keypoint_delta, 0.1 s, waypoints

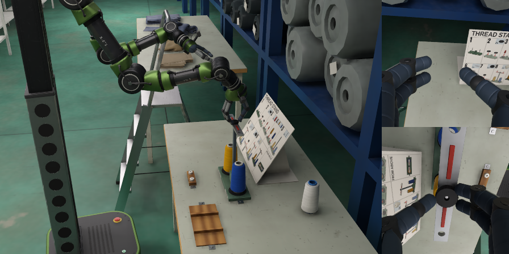R 169 746 1599, -1 100 0, -94 -1 -33, 24, tips 0 -21 145, 12 20 147, -12 20 147. L 81 638 2100, 82 57 4, 6 -1 -100, 36, tips 0 27 146, 12 -26 146, -12 -26 147. Base. Camera 1802, -1 44 90, 100 2 0

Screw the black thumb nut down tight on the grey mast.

R498499502484499527518500473t500498499i500502500m500502500 L500499500500500495500500504t500500500i500500500m500500500 B499500500
